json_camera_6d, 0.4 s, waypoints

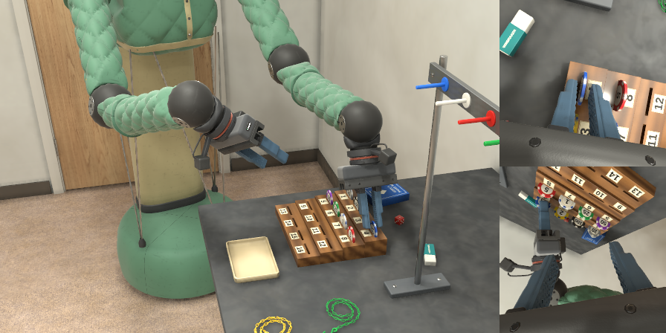R 43 -15 1252, 74 49 46, -59 14 79, 59. L 253 114 1270, 12 99 1, -98 12 -14, 15. Camera 774, -4 -88 -47
{"right": {"position": [0.043, -0.015, 1.252], "rotation": [-0.322, 0.859, -0.398, -0.593, 0.145, 0.792], "gripper": 0.059}, "left": {"position": [0.253, 0.114, 1.270], "rotation": [0.139, -0.003, -0.990, -0.983, 0.120, -0.139], "gripper": 0.015}}

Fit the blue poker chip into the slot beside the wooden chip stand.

{"right": {"position": [0.043, -0.015, 1.252], "rotation": [-0.324, 0.858, -0.400, -0.593, 0.145, 0.792], "gripper": 0.059}, "left": {"position": [0.247, 0.048, 1.259], "rotation": [0.148, -0.004, -0.989, -0.982, 0.115, -0.148], "gripper": 0.015}}
